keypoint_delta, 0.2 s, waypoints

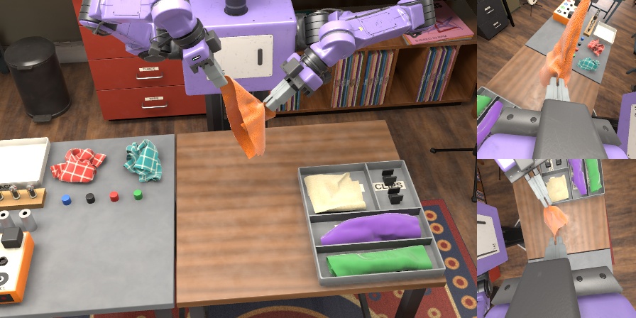R -60 775 989, 42 91 3, 8 0 -100, 2. L 58 870 1015, -72 61 -32, -41 0 91, 3. Base. Camera 1177, -2 72 69, 100 2 0

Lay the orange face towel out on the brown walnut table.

R500500500499500504500500495 L500500500498500504502500496 B500500500
